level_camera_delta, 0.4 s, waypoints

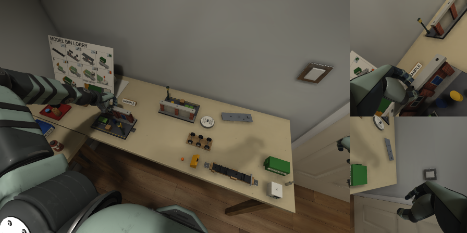R 520 458 181, 47 88 5, -8 -1 100, 15, tips 13 20 105, 13 59 105, 5 36 63, -9 34 55. L -316 619 499, -1 100 2, -36 1 -93, 17, tips 12 -24 104, 20 -54 106, 5 -54 105, -8 -36 47. Base. Head 21 55. Camera 1568, 0 82 58, 100 0 0

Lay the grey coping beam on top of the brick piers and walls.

R500500500500500500499t500500500i500499500m500500500r500500500 L500505500500500500485t502482494i499509497m500509496r500500501 B500500500
